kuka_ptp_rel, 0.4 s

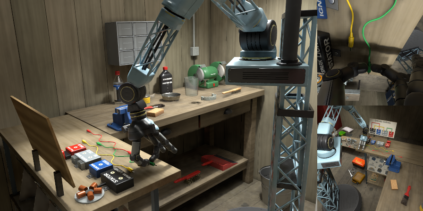R joints -73 61 -31 105 62 44 110, 415 486 33, -21 3 -98, -34 -94 5, 5, tips 0 -17 158, 30 115 164, 0 11 160, -30 116 165. Torso joints 715. Base. Camera 32 1384 510, 34 -91 -25, -94 -34 -4

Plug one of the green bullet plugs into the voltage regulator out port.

PTP_REL {A1 -1.98, A2 -1.92, A3 -3.39, A4 2.03, A5 -4.95, A6 -14.01, A7 -17.07}
GRIP(0.0)
SET_thumb({thumb_x 0.0, thumb_y 2.6, thumb_z -0.9})
SET_index({index_x 0.0, index_y -3.2, index_z 1.8})
SET_middle({middle_x 0.0, middle_y -4.1, middle_z -2.1})
SET_ring({ring_x 0.0, ring_y -4.2, ring_z 3.4})
